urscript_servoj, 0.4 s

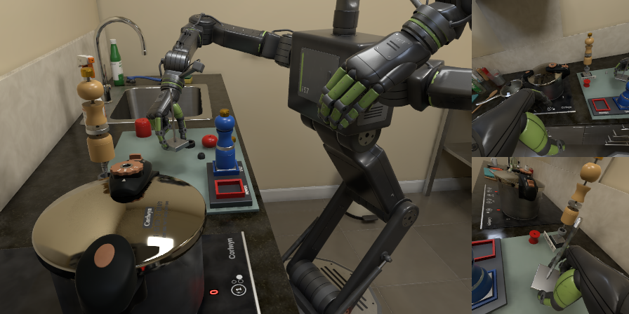R joints 106 46 -111 107 88 -38 46, 498 -88 98, -15 30 -94, 91 41 -1, 32, tips 16 15 124, 16 77 126, 6 45 62, -10 42 56, -22 42 51. L joints 71 101 -33 115 115 -80 30, 336 370 298, 0 -38 -93, -100 0 0, 70, tips 15 -4 124, 21 -89 125, 4 -89 125, -13 -90 122, -27 -92 108. Torso joints 430. Base. Camera 747 791 487, -40 -80 -44, -89 45 0
servoj([1.8569, 0.8061, -1.9410, 1.8664, 1.5427, -0.6668, 0.7944]) # right
rq_move(171) # right
set_thumb([0.016, 0.015, 0.124]) # right
set_index([0.016, 0.077, 0.126]) # right
set_middle([0.006, 0.045, 0.062]) # right
set_ring([-0.010, 0.042, 0.056]) # right
set_little([-0.022, 0.042, 0.051]) # right
servoj([1.2406, 1.7694, -0.5737, 2.0120, 2.0127, -1.3929, 0.5321]) # left
rq_move(68) # left
set_thumb([0.015, -0.004, 0.124]) # left
set_index([0.021, -0.089, 0.125]) # left
set_middle([0.004, -0.089, 0.125]) # left
set_ring([-0.013, -0.090, 0.122]) # left
set_little([-0.027, -0.092, 0.108]) # left
set_torso([0.430])
set_base([0.000, 0.000, 0.0000])

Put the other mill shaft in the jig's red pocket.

servoj([1.7726, 0.6315, -1.8339, 1.7352, 1.7760, -0.6998, 0.4269]) # right
rq_move(212) # right
set_thumb([0.018, 0.041, 0.118]) # right
set_index([0.019, 0.051, 0.119]) # right
set_ring([-0.010, 0.042, 0.057]) # right
set_little([-0.021, 0.041, 0.051]) # right
servoj([1.2415, 1.7696, -0.5726, 2.0120, 2.0139, -1.3939, 0.5327]) # left
rq_move(67) # left
set_thumb([0.015, -0.003, 0.124]) # left
set_little([-0.027, -0.092, 0.109]) # left
set_base([0.000, 0.000, 0.0005])
